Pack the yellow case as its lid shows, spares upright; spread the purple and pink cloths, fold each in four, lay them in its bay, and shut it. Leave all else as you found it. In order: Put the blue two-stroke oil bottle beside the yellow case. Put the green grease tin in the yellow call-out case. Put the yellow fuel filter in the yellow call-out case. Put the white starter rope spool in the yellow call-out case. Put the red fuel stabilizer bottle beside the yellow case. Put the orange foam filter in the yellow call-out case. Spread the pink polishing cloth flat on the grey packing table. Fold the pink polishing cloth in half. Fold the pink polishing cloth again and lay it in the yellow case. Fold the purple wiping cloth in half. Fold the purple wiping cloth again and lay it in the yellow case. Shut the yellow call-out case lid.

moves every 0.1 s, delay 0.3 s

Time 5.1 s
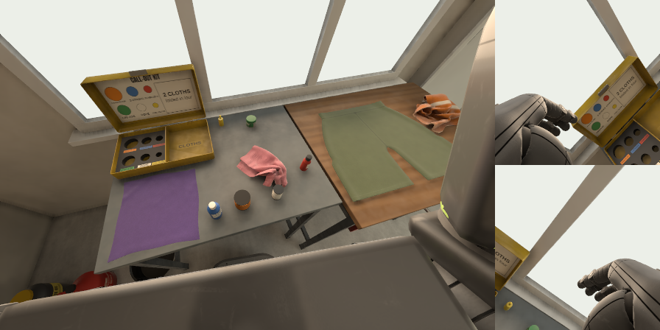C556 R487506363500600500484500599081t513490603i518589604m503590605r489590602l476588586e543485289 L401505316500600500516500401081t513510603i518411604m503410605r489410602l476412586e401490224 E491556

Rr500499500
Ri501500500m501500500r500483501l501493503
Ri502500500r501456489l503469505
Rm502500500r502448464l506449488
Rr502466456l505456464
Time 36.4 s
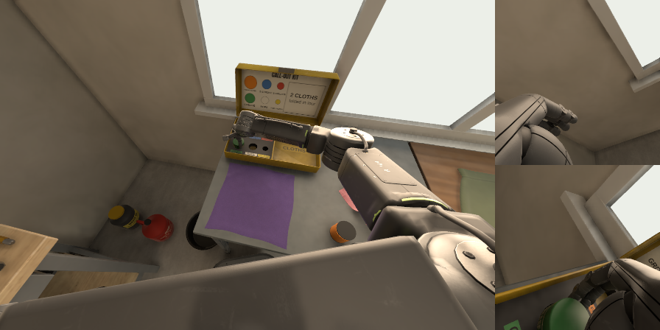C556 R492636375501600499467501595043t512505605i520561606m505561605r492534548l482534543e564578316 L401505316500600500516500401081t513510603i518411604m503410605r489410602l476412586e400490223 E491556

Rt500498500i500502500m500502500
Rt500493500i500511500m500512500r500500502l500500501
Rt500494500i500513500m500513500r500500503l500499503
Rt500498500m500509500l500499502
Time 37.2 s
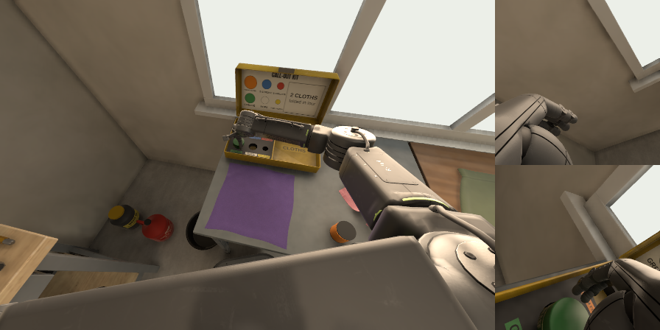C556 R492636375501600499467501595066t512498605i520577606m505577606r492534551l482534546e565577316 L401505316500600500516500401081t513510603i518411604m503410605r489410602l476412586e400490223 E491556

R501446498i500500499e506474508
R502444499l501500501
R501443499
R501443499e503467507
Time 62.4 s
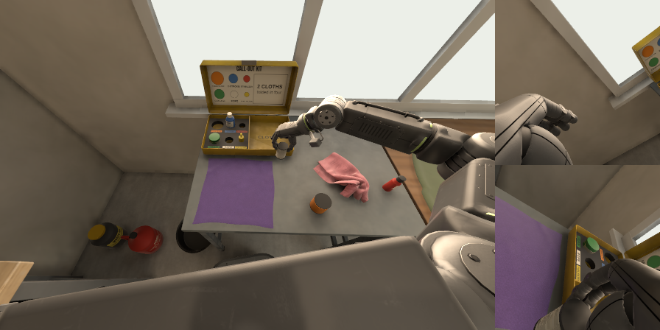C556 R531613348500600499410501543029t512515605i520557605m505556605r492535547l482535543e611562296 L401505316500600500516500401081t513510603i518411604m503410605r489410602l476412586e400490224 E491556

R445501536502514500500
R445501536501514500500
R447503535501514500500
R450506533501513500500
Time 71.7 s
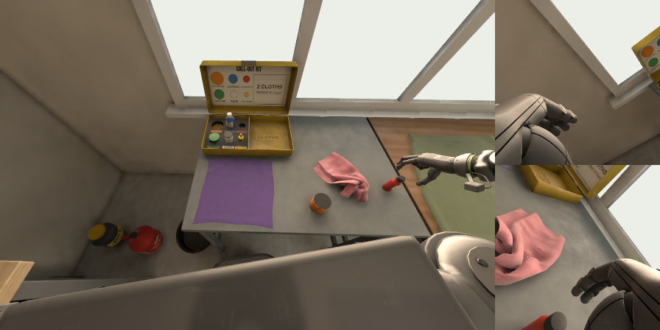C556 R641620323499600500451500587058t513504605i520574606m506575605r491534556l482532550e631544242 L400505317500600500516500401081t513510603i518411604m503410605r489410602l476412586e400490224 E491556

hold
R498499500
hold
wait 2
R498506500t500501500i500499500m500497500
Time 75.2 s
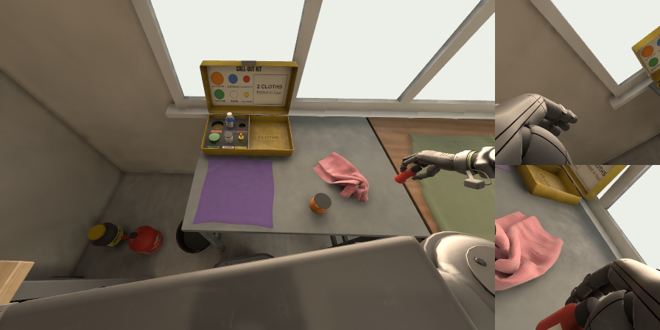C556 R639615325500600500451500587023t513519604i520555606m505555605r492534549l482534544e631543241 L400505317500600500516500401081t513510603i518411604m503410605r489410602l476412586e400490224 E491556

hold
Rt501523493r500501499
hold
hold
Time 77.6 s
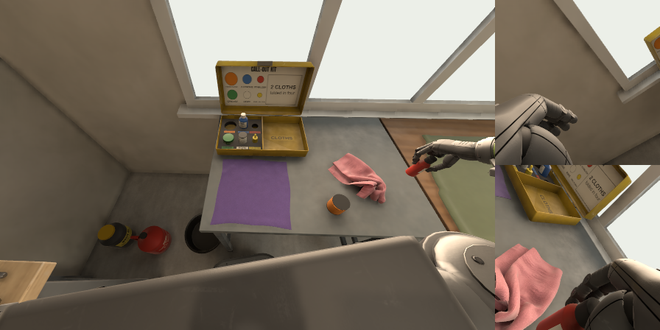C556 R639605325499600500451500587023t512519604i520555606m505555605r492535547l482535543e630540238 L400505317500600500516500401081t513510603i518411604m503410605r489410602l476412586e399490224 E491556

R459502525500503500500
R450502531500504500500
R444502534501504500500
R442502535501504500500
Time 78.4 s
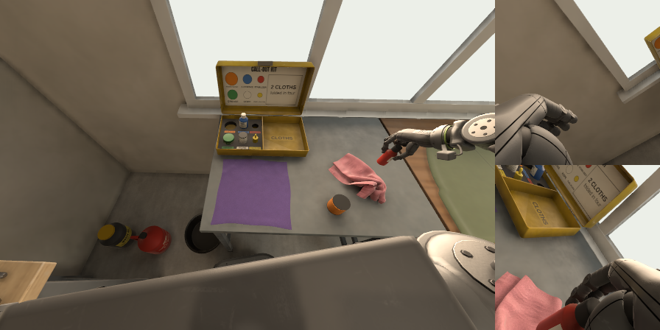C556 R618606338500600500456500590023t512519604i520555606m505555605r492535547l482535543e631540247 L400505317500600500516500401081t513510603i518411604m503410605r489410602l476412586e400490224 E491556

R443503535501505501500
R442502535501505500500
R442502535501505500500
R442502535501505500500
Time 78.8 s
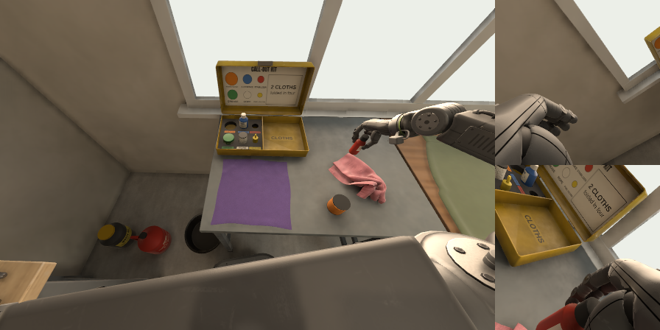C556 R598608350500600500461500592023t513519604i520555606m505555605r492536547l482535543e630546260 L401505316500600500516500401081t513510603i518411604m503410605r489410602l476412586e400490224 E491556

R442502536501505500500e473523552
R443503536500505500500e469521551
R443503535500504500500e464518551
R443503535500504500500e460517549
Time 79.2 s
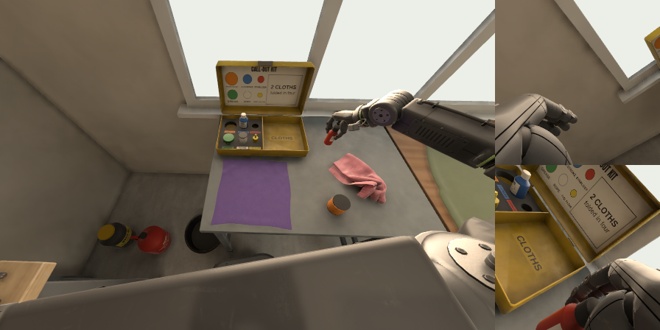C556 R578609362500600500466500594023t513519604i520555606m505555605r492536547l482535543e625555277 L401505316500600500516500401081t513510603i518411604m503410605r489410602l476412586e400490224 E491556

R442502535501504500500e456514547
R442502535501505500500
R443503535501505500500
R443503535501505500500
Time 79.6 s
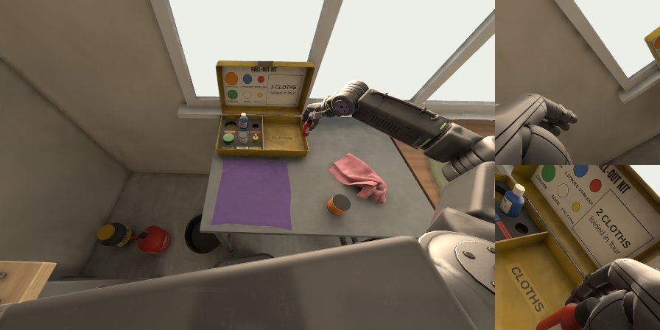C556 R559610375500600499471501596023t513519604i520555606m505555605r492536547l482535543e613562294 L401505316500600500516500401081t513510603i518411604m503410605r489410602l476412586e400490224 E491556

R444504534501504500500
R445506534500504500500
R448509532500504499500
R452513530501504499500
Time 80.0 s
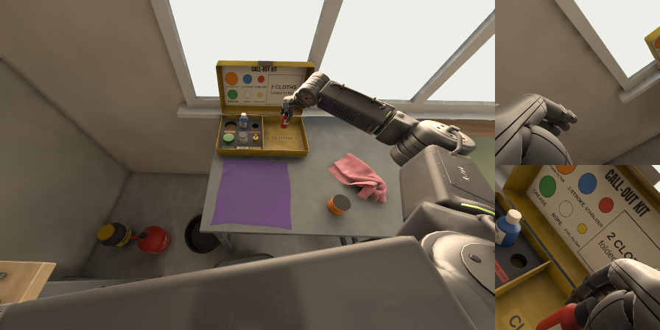C556 R539611387500600500477500597023t513519604i520555606m505555605r492536547l482535543e596566308 L401505316500600500516500401081t513510603i518411604m503410605r489410602l476412586e400490223 E491556

R459519525501503500500
R467526521501503500500
R480529513
R491527506
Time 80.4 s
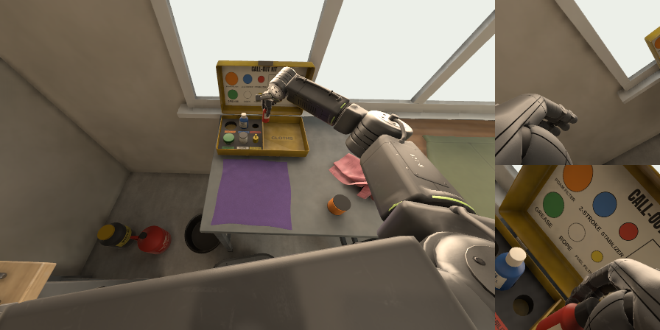C556 R520614398500600499482501598023t513519604i520555606m505555605r492536547l482535543e574568318 L401505316500600500516500401081t513510603i518411604m503410605r489410602l476412586e400490223 E491556

R499518501
hold
hold
R502500499
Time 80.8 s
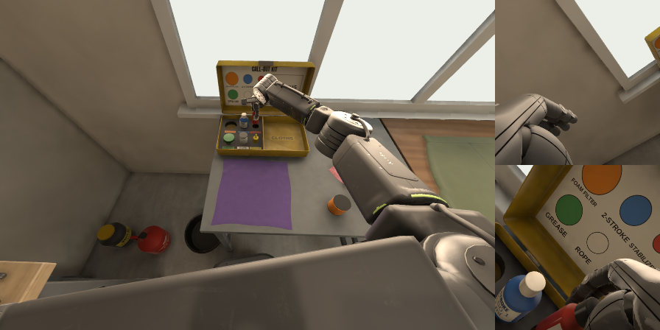C556 R511623404500600499484501599023t513519604i520555606m505555605r492536547l482535543e558570319 L401506316500600500516500401081t513510603i518411604m503410605r489410602l476412586e401490223 E491556

hold
hold
R502500499
R502502498501500500500
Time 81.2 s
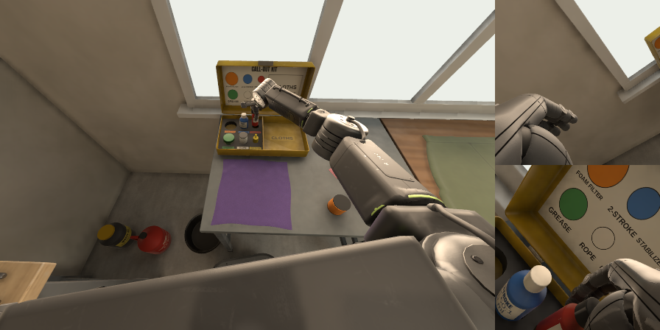C556 R511626404500600500484500599023t513519604i520555606m505555605r492536547l482535543e557571319 L401505316500600500516500401081t513510603i518411604m503410605r489410602l476412586e400490223 E491556

R503504498
R503506498501500501500
R503506498501500501500
R502506498
R502506498t501523493m499489496
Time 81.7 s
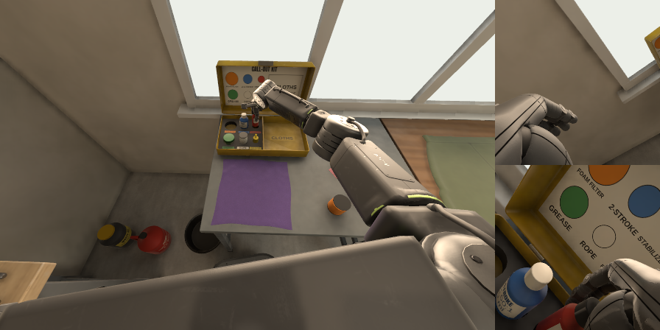C556 R511627404500600501484499599023t513519604i520555606m505555605r492536547l482535543e557572319 L401505316500600500516500401081t513510603i518411604m503410605r489410602l476412586e400490223 E491556

R501506499
R501506499
R501506499
R501506498
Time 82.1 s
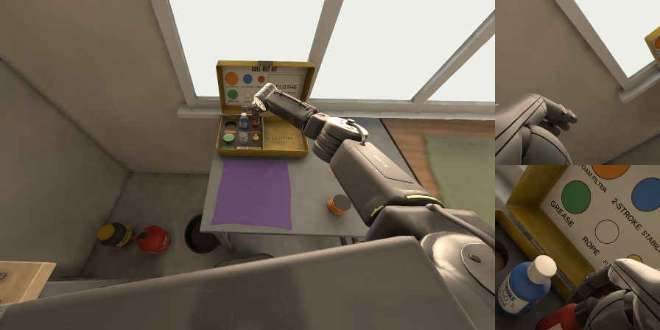C556 R512629404499600501484498599023t513519604i520555606m505555605r492536547l482535543e558573318 L401505316500600500516500401081t513510603i518411604m503410605r489410602l476412586e400490223 E491556

R501506498
R501506499
R501504499
hold
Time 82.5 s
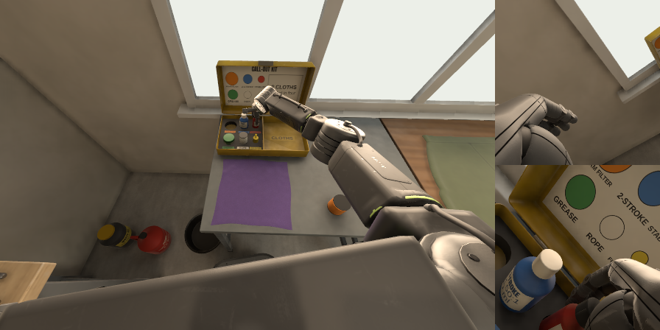C556 R512632404500600501484499599023t512519604i520555606m505555605r492536547l482535543e557574318 L401505316500600500516500401081t513510603i518411604m503410605r489410602l476412586e400490223 E491556

hold
hold
hold
hold
R502499498
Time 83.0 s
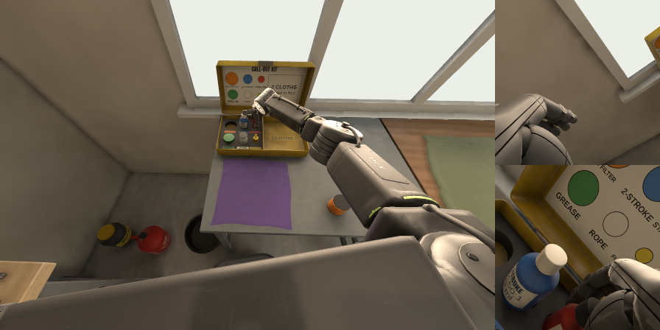C556 R512633404500600501484498599023t512519604i520555606m505555605r492536547l482535543e556575318 L401505316500600500516500401081t513510603i518411604m503410605r489410602l476412586e400490223 E491556

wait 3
R502498499t501515496i499491497m500492497
R502497499t500504499i500498499m500498499
Rt500499500i500501500m500501500
Rt500499500i500502500m500502500
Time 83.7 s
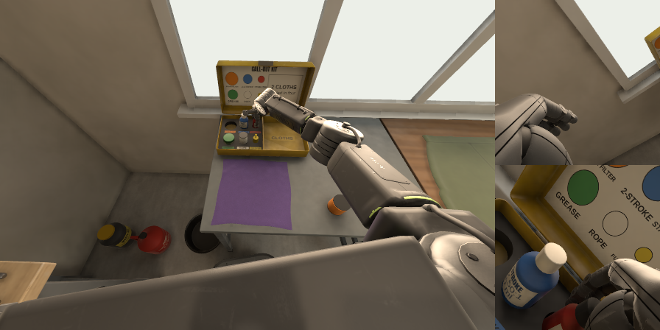C556 R512633404500600501484498599023t512520604i520555606m505555605r492536547l482535543e556575318 L401505316500600500516500401081t513510603i518411604m503410605r489410602l476412586e400490223 E491556

Rt500499500i500502500m500502500
Rt500498500i500502500m500502500
Rt500495500i500507500m500507500r500500501l500500501
Rt500493500i500509500m500509500r500500503l500498504
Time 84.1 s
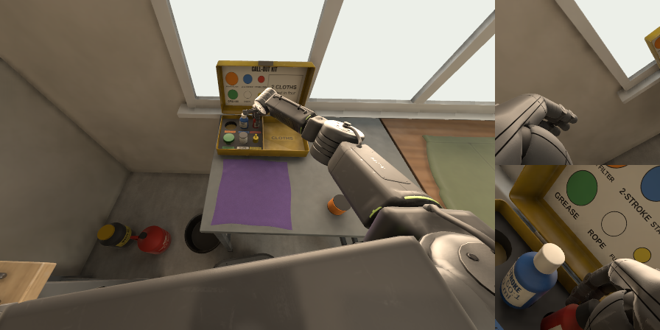C556 R512633404500600501484499599027t512517605i520557606m505557606r492536547l482535543e557575318 L401505316500600500516500401081t513510603i518411604m503410605r489410602l476412586e400490223 E491556

Rt501496500r500499503l500499503
Rr500498505l501498503
Rr500499503l501499503
R500492498t500497500i500504500m501504500r500500503l501499503
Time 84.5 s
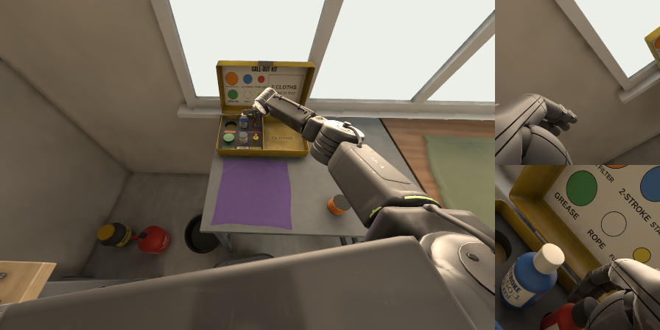C556 R512633404500600501484498599038t512512605i520563606m505564606r492536548l481534545e557575318 L401505316500600500516500401081t513510603i518411604m503410605r489410602l476412586e400490223 E491556

R500478498t500491500i500510500m501510500r500500502e507489504
R503464495500499500500t500486500i500514500m500514500e519484503
R509455489500496500500t500484499i499516499m500516499r500500501e531482503
R517460477500491500500t500488499i499512499m500512500r500500501e548487496
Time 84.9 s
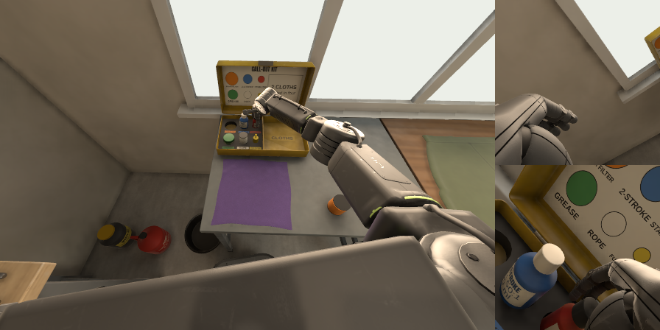C556 R512632404500600501484499599045t513510605i520568606m505568606r492535553l482533549e557575318 L401505316500600500516500401081t513510603i518411604m503410605r489410602l476412586e400490223 E491556

R528473462500485500500m500507500
R536487450499481500500r500499501
R540496443499478500500
R541499441499478500500
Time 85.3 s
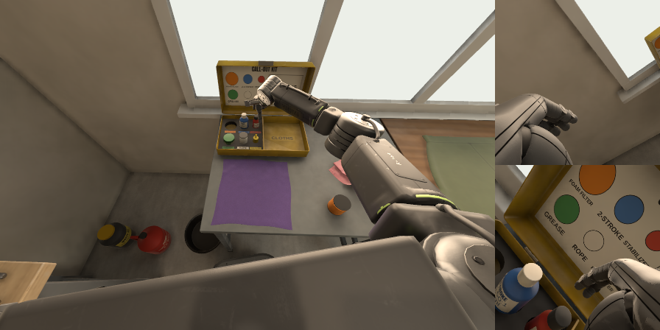C556 R514620401500600502480498598081t513493604i520587605m505586605r492535555l482532550e567569319 L401506316500600500516500401081t513510603i518411604m503410605r489410602l476412586e400490223 E491556

R540500441499477500500
R540500442499477500500e557488461
R540500442498477500500
R540500442498477500500
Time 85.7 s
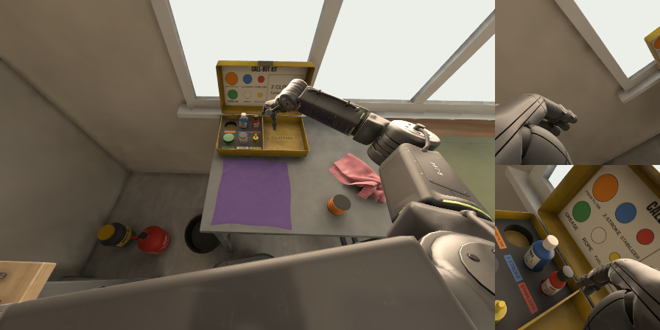C556 R526616384500600502458498591081t513491604i520589604m505588606r492534556l482532550e591569310 L401505316500600500516500401081t513510603i518411604m503410605r489410602l476412586e400490223 E491556

R540501442498477500500
R540500442499477500500
R540500442499477500500
R540500442499477500500
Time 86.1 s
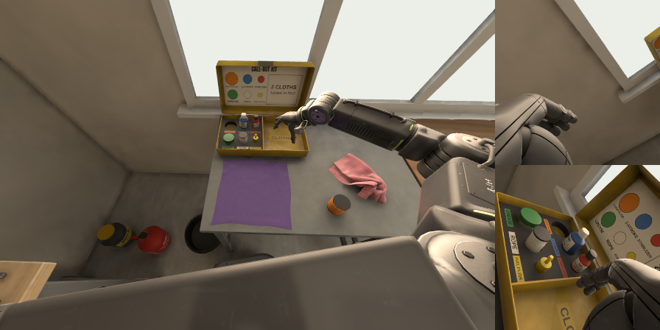C556 R540616365500600502435499576081t513491604i520589604m505588606r492534556l482532550e610565296 L401505316500600500516500401081t513510603i518411604m503410605r489410602l476412586e400490224 E491556

R539500442499477500500
R539500442499478500500
R539500443499478500500
R540500443499477500500
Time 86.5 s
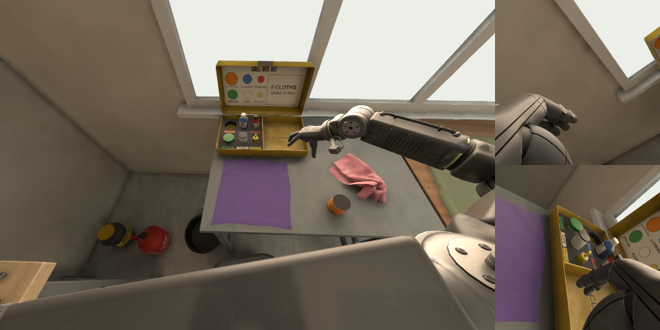C556 R554616345500600501417499556081t513491604i520589604m505588606r492534556l482532550e623558279 L401505316500600500516500401081t513510603i518411604m503410605r489410602l476412586e400490224 E491556

R540500443499477500500
R539500444499478500500
R537500446499479500500e502476462
R531504454499482500500e501483468
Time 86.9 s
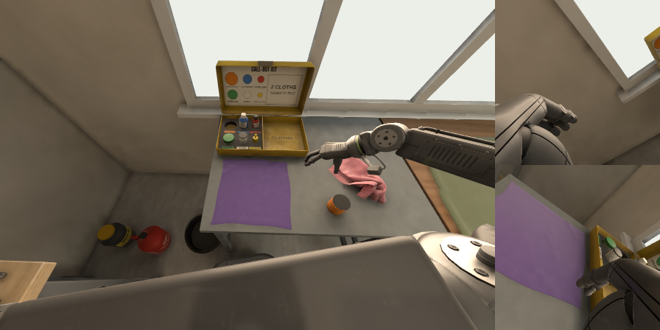C556 R567617326500600501406499533081t513491604i520589604m505588606r492534556l482532550e630548263 L401505316500600500516500401081t513510603i518411604m503410605r489410602l476412586e400490224 E491556

R523509467499487500500
R514511480499492500500
hold
R502503496500498499500
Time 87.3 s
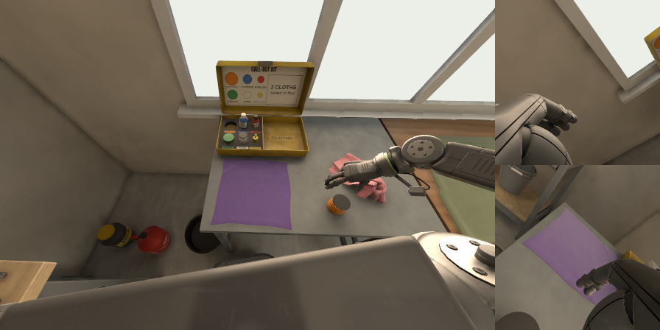C556 R580617309500600501400499509081t513491604i520589604m505588606r492534556l482532550e631540249 L401506316500600500516500401081t513510603i518411604m503410605r489410602l476412586e400490224 E491556

hold
hold
hold
hold
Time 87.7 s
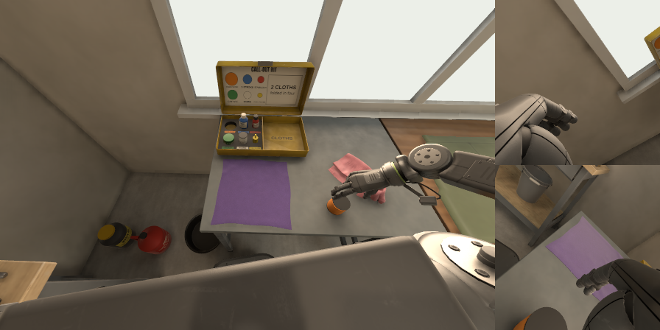C556 R584620304500600500400500502081t513491604i520589604m505588606r492534556l482532550e631539247 L400506317500600500516500401081t513510603i518411604m503410605r489410602l476412586e400490224 E491556

hold
R499500500
hold
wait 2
R499507499t500506501i500496501m500498500
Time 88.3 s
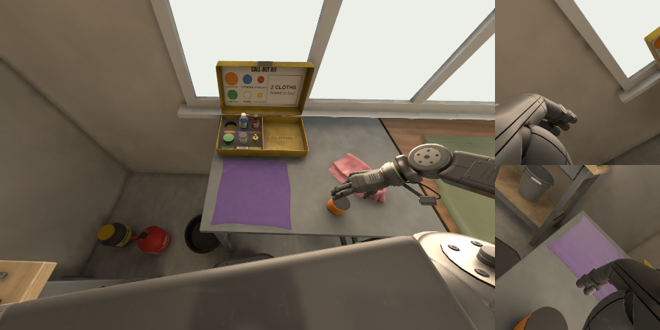C556 R584620304500600500400500502081t513491604i520589604m505588606r492534556l482532550e631539247 L400506317500600500516500401081t513510603i518411604m503410605r489410602l476412586e400490224 E491556

R498514499t500508501i500494501m500496500
R497522500i500494500
R498526500t500504500i500496500m500496500
R498527500t500504500i501496500m500496500
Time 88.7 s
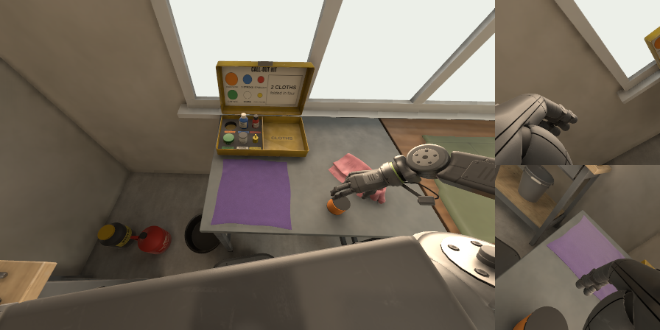C556 R583621304500600500400500501080t513494604i519586605m505587606r492534556l482532550e631539248 L400506317500600500516500401081t513510603i518411604m503410605r489410602l476412586e400490224 E491556

R499525499t500504500i501495500m500496500
R499520499t500504500i500495500m500496500
R499515499t500504500i500495500m500496500
R500509499t500504500i500495500m500496500
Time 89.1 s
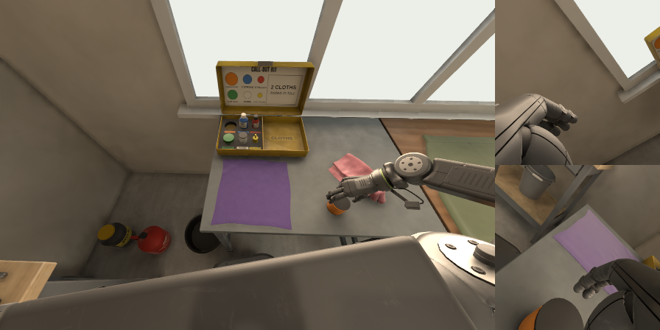C556 R583630304500600500400500502067t513501605i520579605m505582606r492534556l482532550e631543252 L400506317500600500516500401081t513510603i518411604m503410605r489410602l476412586e400490224 E491556

Rt500504500i500495500m500495500
Rt500504500i500495500m500495500
Rt500499500i499500500m500495500
Rm500495500
